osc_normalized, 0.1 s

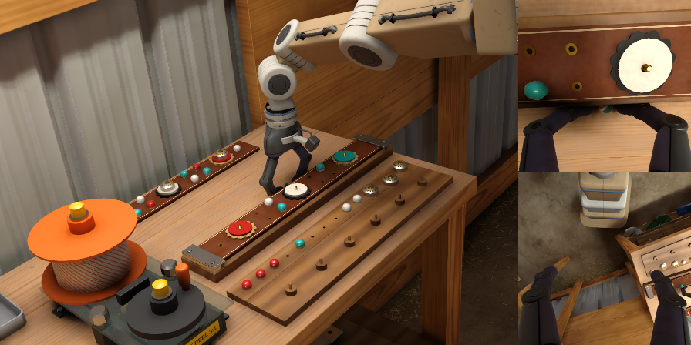R 284 16 304, 0 0 -100, 0 100 0, 126, tips 0 -74 146, 0 74 147. L 492 461 -1, -1 1 -100, -42 91 1, 27, tips 0 22 130, 0 -21 130. Base. Camera -618 887 717, 83 -28 -49, -37 -92 -11

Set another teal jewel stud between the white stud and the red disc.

[0.000, 0.000, 0.000, 0.000, 0.000, 0.000, -1.00, 0.000, 0.000, 0.000, 0.000, 0.000, 0.000, 0.000, 0.000, 0.000, 0.000, 0.000, 0.000, 0.57, 0.000, 0.000, 0.000, 0.000, 0.000, 0.000, 0.000, 0.000, 0.000]
